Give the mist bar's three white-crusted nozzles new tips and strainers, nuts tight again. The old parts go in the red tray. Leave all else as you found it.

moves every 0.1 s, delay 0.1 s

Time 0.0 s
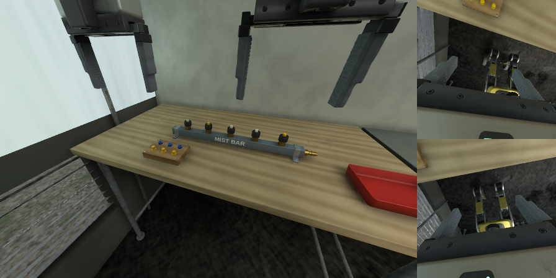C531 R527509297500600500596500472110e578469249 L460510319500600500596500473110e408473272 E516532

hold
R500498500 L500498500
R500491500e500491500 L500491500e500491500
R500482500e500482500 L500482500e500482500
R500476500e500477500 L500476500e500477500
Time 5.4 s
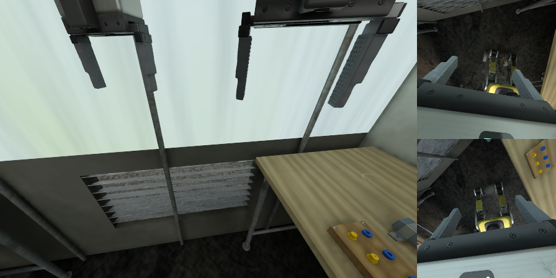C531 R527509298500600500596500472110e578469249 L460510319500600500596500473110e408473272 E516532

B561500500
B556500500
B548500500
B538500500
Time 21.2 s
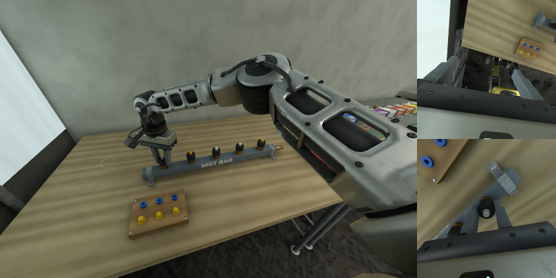C534 R460584341500600500400500505030e525512316 L401509282500600500594500534110e395476214 E480534

R500500500500443500500
R500500500500443500500
R500500500500443500500e501503501
R500500500500442500500
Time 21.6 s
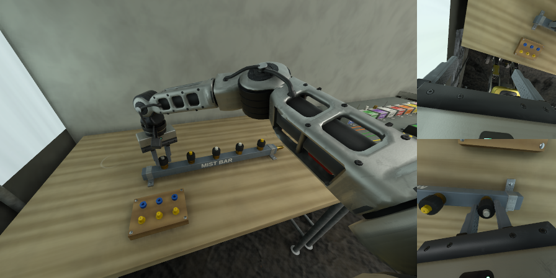C534 R460584341500600500429500430030e526514317 L401509282500600500594500534110e395476214 E480534

R500500500500442500500
R500500500500443500500
R500500500500443500500
R500500500500442500500
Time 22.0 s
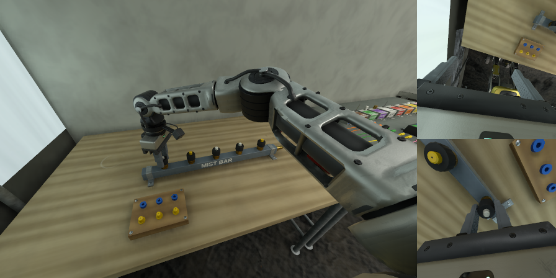C534 R460584341500600500505500400030e527517318 L401509282500600500594500534110e395476214 E480534

R500500500500442500500
R500500500500443500500
R500500500500443500500
R500500500500443500500
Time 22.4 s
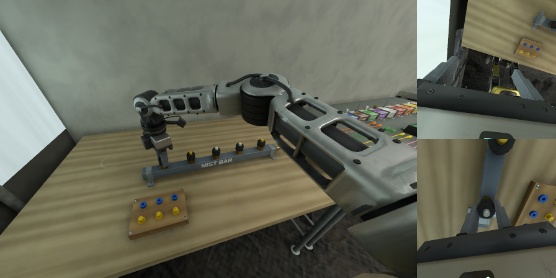C534 R460584341500600500577500437030e528519319 L401509282500600500594500534110e395476214 E480534

R500500500500442500500e501501500
R500500500500442500500
R500500500500443500500
R500500500500443500500
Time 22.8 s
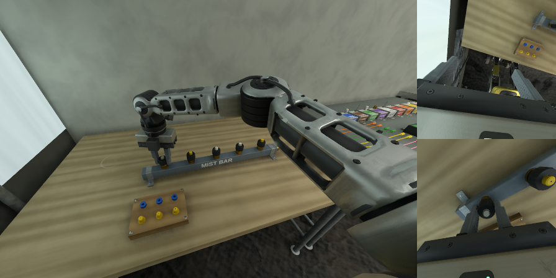C534 R460584341500600500599500515030e528520319 L401509282500600500594500534110e395476214 E480534

R500500500500442500500
R500500500500442500500
R500500500500446500500
R500500500500466500500
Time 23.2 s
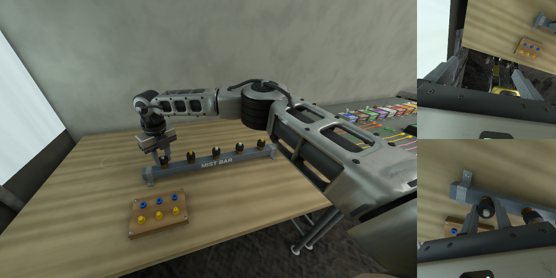C534 R460584341500600500556500583030e528522319 L401509282500600500594500534110e395476214 E480534

R500500500500487500500
hold
hold
R500500500500502500510
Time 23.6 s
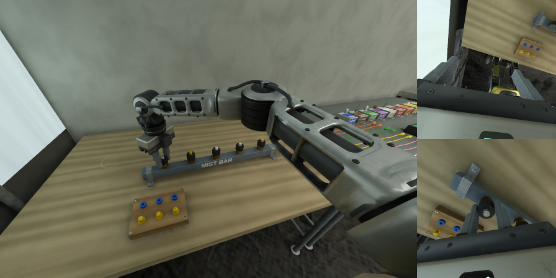C534 R460584341500600500547500588030e528522319 L401509282500600500594500534110e395476214 E480534

R500500500500507500500
R500500500500524500500
R500500500500542500500e500495499
R500500500500553500500
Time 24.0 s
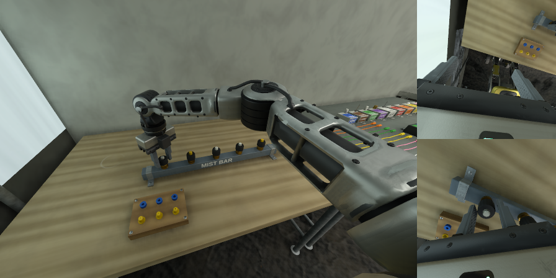C534 R460584341500600500573500568040e528521319 L401509282500600500594500534110e395476214 E480534

R500500500500556500500
R500500500500557500500
R500500500500557500500
R500500500500557500500
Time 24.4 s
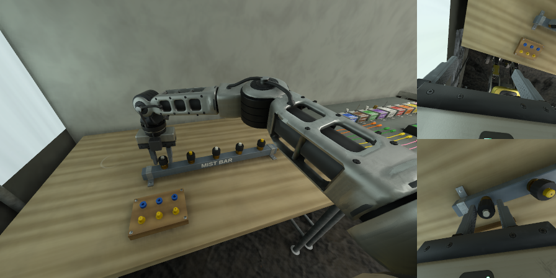C534 R460584341500600500600500493040e528520319 L401509282500600500594500534110e395476214 E480534

R500500500500557500500
R500500500500557500500e499491498
R500500500500557500500
R500499500501557500500
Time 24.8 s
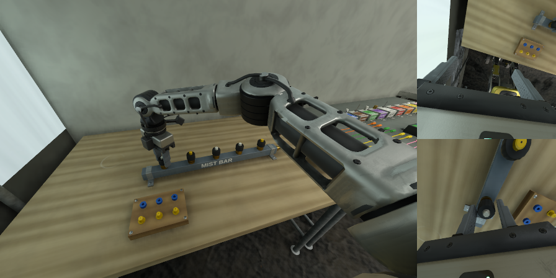C534 R460584341500600500562500422040e527517318 L401509282500600500594500534110e395476214 E480534

R500500500500558500500
R500500500500558501500
R500500500500557500500
R500500500500557500500
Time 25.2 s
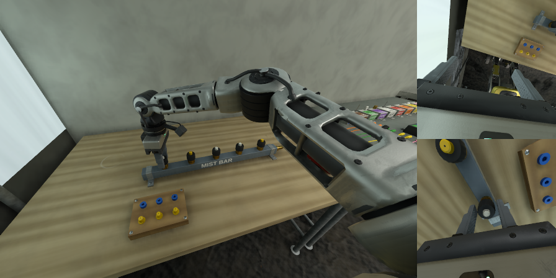C534 R460584341500600500483500401040e527516318 L401509282500600500594500534110e395476214 E480534

R499500500500557500500
R500500500500557500500
R500500500500557500500
R500500500500557500500
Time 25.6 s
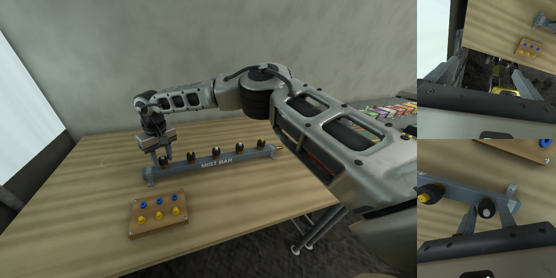C534 R460584341500600500416500446040e526514317 L401509282500600500594500534110e395476214 E480534

R500500500500557500500e496492497
R500500500500557500500
R500500499500557500500
R500500500500557500500
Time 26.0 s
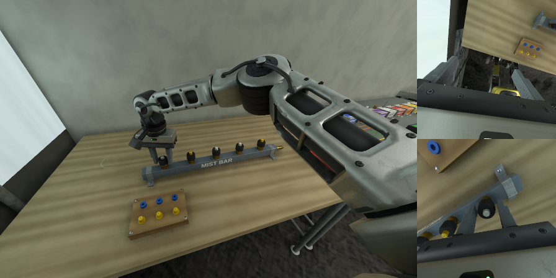C534 R460584341500600500404500526040e525511316 L401509282500600500594500534110e395476214 E480534

R500500500500557500500
R500500500500557500500
R500500500499557500500
R500500500499557500500e494490494
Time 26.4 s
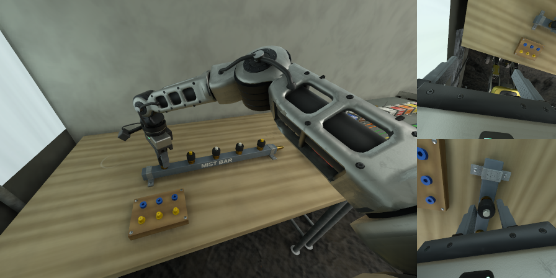C534 R460584341500600500455500589040e524508315 L401509282500600500594500534110e395476214 E480534

R500499500500554500500
R500499500500534500500
R500500500500509500480
R500500500500479500500
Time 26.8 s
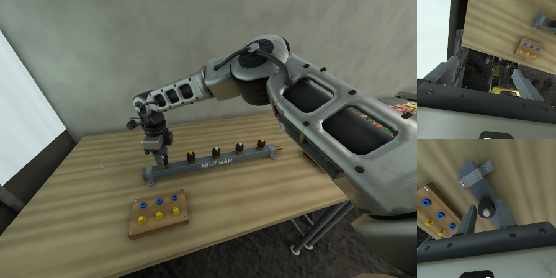C534 R460584342500600500503500600032e522505313 L401509282500600500594500534110e394476214 E480534

R500500500500455500500
R500500500500444500500
R500500500500443500500
R500500500500443500500
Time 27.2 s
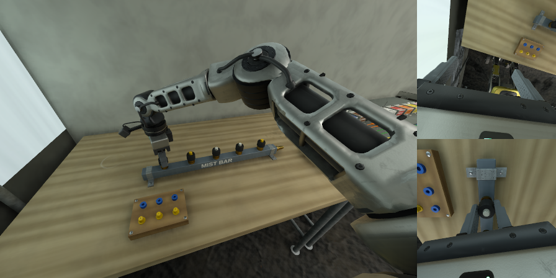C534 R460584341500600500436500577031e524509315 L401509282500600500594500534110e394477214 E480534

R500500500500443500500
R500500500500443500500
R500500500500442500500
R500500500500442500500
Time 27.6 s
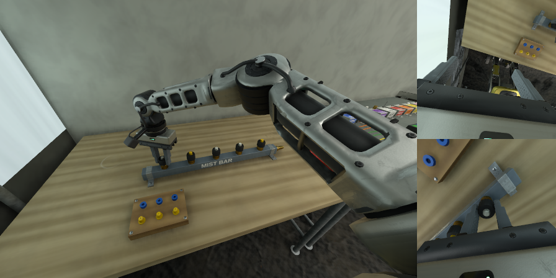C534 R460584341500600500400500503031e525512317 L401509282500600500594500534110e394477214 E480534

R500500500500443500500
R500500500500443500500
R500500500500442500500
R500500500500442500500
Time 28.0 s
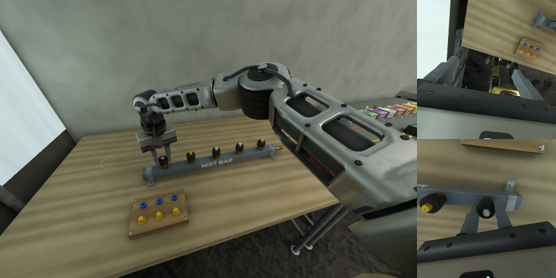C534 R460584341500600500431500428031e526515318 L401509282500600500594500534110e394477214 E480534

R500500500500443501500e501501501
R500500500500443501500
R500500500500443500500
R500500500500442500500
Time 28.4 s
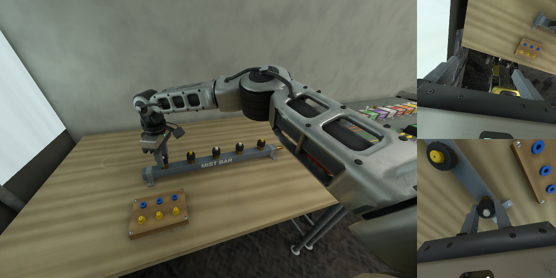C534 R460583341500600500506500400031e527516318 L401509282500600500594500534110e395476214 E480534

R500500500500442500500
R500500500500443500500
R500500500500443500500
R500500500500442500500
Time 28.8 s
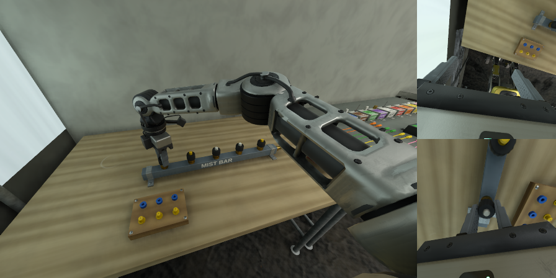C534 R460583341500600500578500438031e528518319 L401509282500600500594500534110e395476214 E480534

R500500500500442500500
R500500500500443500500
R500500500500443500500
R500500500500442500500
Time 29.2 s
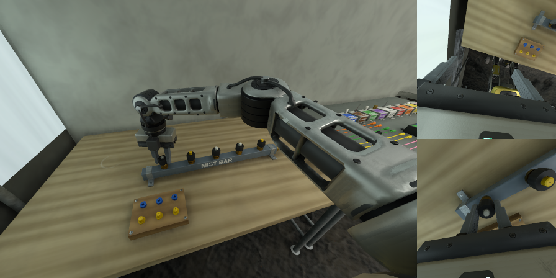C534 R460583341500600500599500517031e528521319 L401509282500600500594500534110e395476214 E480534

R500500500500442500500
R500500500500443500500e500500500
R500500500500447500500
R500500500500466500500
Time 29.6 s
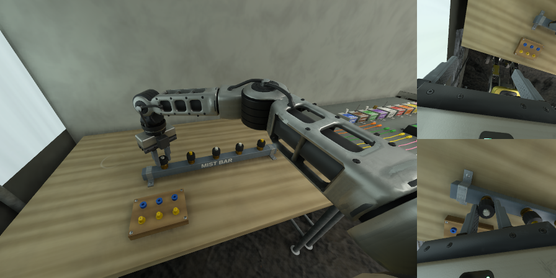C534 R460583341500600500555500583031e528522319 L401509282500600500594500534110e394476214 E480534

R500500500500487500500
hold
hold
R500500500500501500510
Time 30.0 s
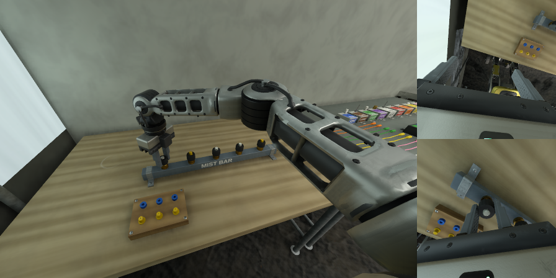C534 R460583341500600500545500589031e528522319 L401509282500600500594500534110e394477214 E480534

R500500500500506500500
R500500500500524500500
R500500500500542500500
R500500500500553500500
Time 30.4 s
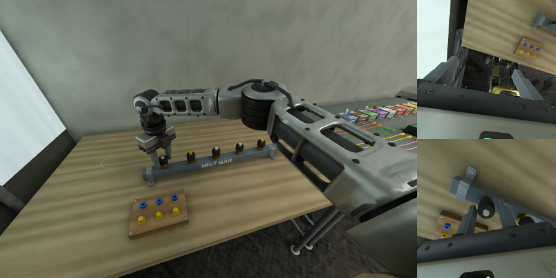C534 R460583341500600500572500570041e528521319 L401509282500600500594500534110e394477214 E480534

R500500500500556500500
R500500500500557500500
R500500500500557500500
R500500500500558500500e498495499
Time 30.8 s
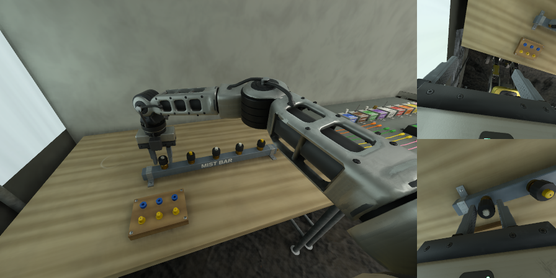C534 R460583342500600500600500495041e528521319 L401509282500600500594500534110e394477214 E480534

R500500500500558500500
R500500500500557500500
R500500500500557500500
R500500500500557500500e500493498
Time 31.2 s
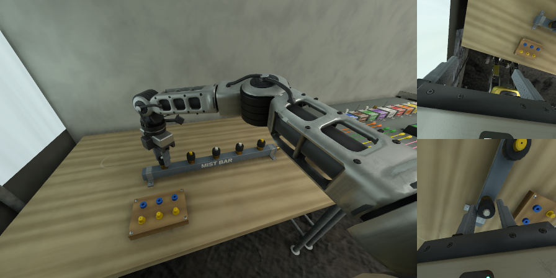C534 R460583341500600500563500422041e527519319 L401509282500600500594500534110e394476214 E480534

R500500500500557501500
R500500500500558500500
R500500500500558500500
R500500500500557500500
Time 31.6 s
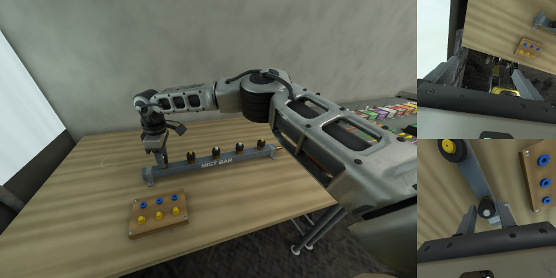C534 R460583341500600500484500401041e527516318 L401509282500600500594500534110e395476214 E480534

R500500500500557500500
R500500500500557500500
R500500500500557500500e497491497
R500500499500557500500
